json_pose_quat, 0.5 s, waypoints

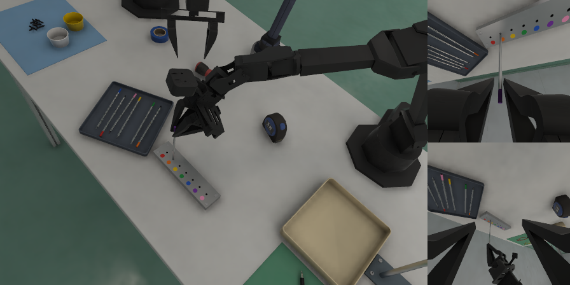R 307 -72 170, 41 40 -82, -70 71 -1, 66. L 491 45 142, 56 -30 -77, 50 87 2, 13. Camera 785 295 713, -48 -25 -84, -63 77 14
{"right": {"position": [0.307, -0.072, 0.170], "rotation": [0.282, -0.364, 0.881, 0.112], "gripper": 0.066}, "left": {"position": [0.491, 0.045, 0.142], "rotation": [0.330, 0.247, 0.908, -0.078], "gripper": 0.013}}

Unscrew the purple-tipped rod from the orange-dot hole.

{"right": {"position": [0.306, -0.072, 0.169], "rotation": [0.281, -0.367, 0.880, 0.110]}, "left": {"position": [0.494, 0.045, 0.122], "rotation": [0.276, 0.544, 0.773, -0.174]}}
